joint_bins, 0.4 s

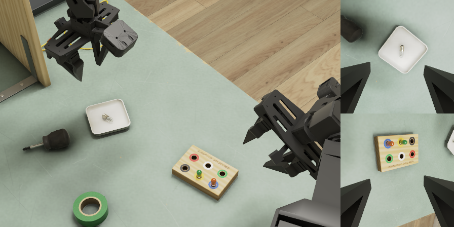R joints 22 11 100 38 66 -1, 407 -205 139, -9 57 -81, -10 81 58, 50. L joints 50 15 85 0 80 -34, 338 141 149, 0 -1 -100, 99 10 0, 50. Camera -96 -501 893, 46 46 -76, 69 -73 -2

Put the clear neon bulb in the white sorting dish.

done
